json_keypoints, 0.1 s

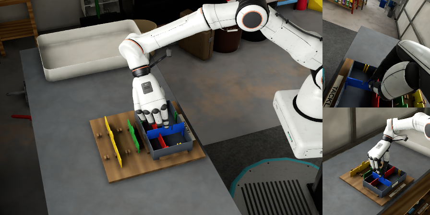R 627 20 103, -25 5 -97, -7 99 7, 0, tips 21 56 176, 24 73 178, 9 64 89, -15 61 80, -31 59 73. Base. Camera 745 1102 1175, -7 -73 -68, -100 9 0
{"arm": {"points": [657.6, 14.3, 218.6, 627.7, 10.2, 102.0, 626.3, 30.1, 103.4], "thumb": [21.4, 56.0, 175.6], "index": [23.6, 73.3, 177.6], "middle": [8.9, 64.1, 89.4], "ring": [-14.7, 60.9, 79.8], "little": [-31.3, 59.1, 72.6]}, "base": [0.0, 0.0, 0.000]}

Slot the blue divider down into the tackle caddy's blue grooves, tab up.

{"arm": {"points": [659.2, 14.4, 204.8, 628.7, 10.1, 88.3, 627.2, 30.6, 89.8], "thumb": [25.5, 85.7, 163.4], "index": [29.4, 44.3, 163.9], "middle": [8.9, 64.0, 89.1], "ring": [-14.6, 60.8, 79.7], "little": [-30.4, 58.8, 72.8]}, "base": [0.0, -0.2, 0.000]}
